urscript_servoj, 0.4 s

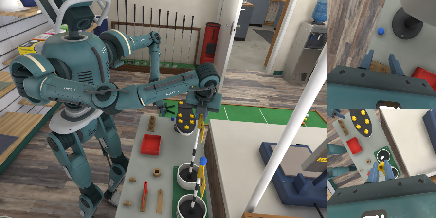R joints 90 -7 -51 32 75 -101 116, 592 38 385, -6 34 -94, 98 21 1, 16. L joints 48 88 -101 131 -151 57 -76, 257 382 68, 22 17 -96, 59 -81 -1, 44. Torso joints 469. Base. Camera 750 -584 836, -37 74 -56, 87 49 6
servoj([1.5672, -0.1214, -0.8892, 0.5672, 1.3003, -1.7573, 2.0249]) # right
rq_move(218) # right
servoj([0.8464, 1.5284, -1.7663, 2.2842, -2.6326, 1.0023, -1.3259]) # left
rq_move(153) # left
set_torso([0.469])
set_base([0.000, 0.000, 0.0000])

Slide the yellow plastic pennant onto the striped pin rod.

servoj([1.5591, -0.1358, -0.8859, 0.5660, 1.2992, -1.7477, 2.0362]) # right
rq_move(255) # right
servoj([0.8591, 1.5597, -1.7499, 2.2345, -2.5711, 0.9072, -1.5446]) # left
